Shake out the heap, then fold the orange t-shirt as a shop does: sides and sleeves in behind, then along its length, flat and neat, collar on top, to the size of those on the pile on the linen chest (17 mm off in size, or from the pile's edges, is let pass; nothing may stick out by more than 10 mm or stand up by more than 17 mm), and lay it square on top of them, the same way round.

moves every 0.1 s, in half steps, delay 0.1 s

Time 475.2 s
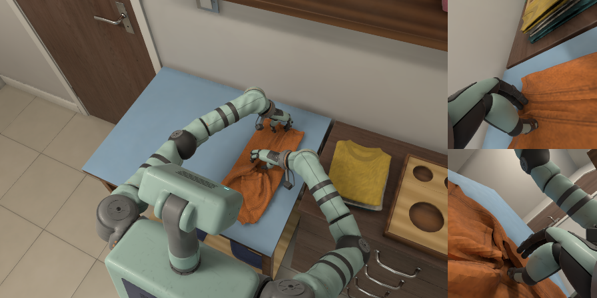C556 R504775413464591522423458547028t513519604i517560605m504560605e564754326 L526777449498600499402497482029t513481605i518440606m503440606e444728404

R509480493498500498500 L493476495503500496500
R509468493499500496500 L483464492503500492500
R514460488497500494500 L471456490501500490500
R519458482495502493500 L465452489499498490500
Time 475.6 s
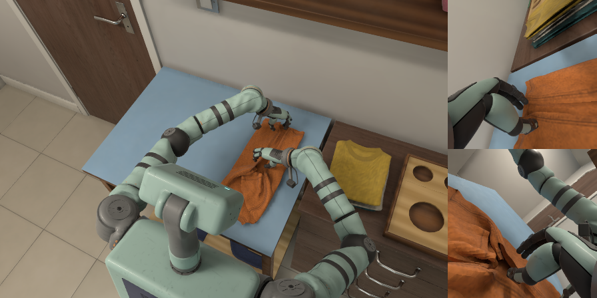C556 R507771411466592521422460548028t513519604i517560605m504560605e566751326 L524771448501600501402502482028t513481605i518440606m503440606e439728407

R523460477495508493500 L461460491499490490500
R530464472495512493500 L459470492497482492500e439492518
R535470466495514493500 L454476494495480493500
R538472461495516493500e537466463 L452478498495480493500
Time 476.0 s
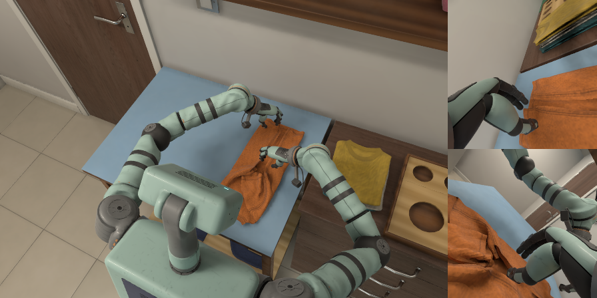C556 R514763405473594519424467556028t513519604i517560605m504560605e575742320 L514763447509600500405509471028t513481605i518440606m503440606e420727413

R540474455495516493500e538464455 L450482499495480493500
R545478452495516495500 L448484499495478493500
R547482448495516495500 L445486501497478494500
R548488446495514493500 L445490501497480494500
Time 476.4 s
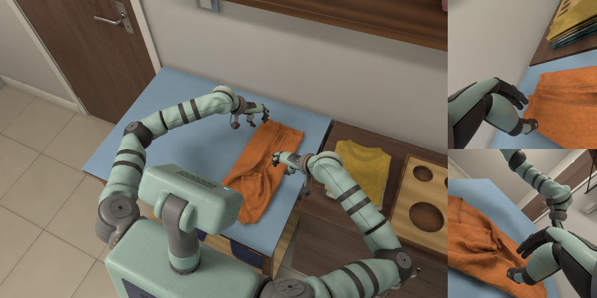C556 R523759396479596519430472565028t513519604i517560605m504560605e581737312 L505761447514599499411512457028t513481605i518440606m503440606e410726413

R543492453495510495500 L453494502497486496500
R533494464496508497500 L465496503496490497500
R517496480498504498500 L482498502498494498500
hold
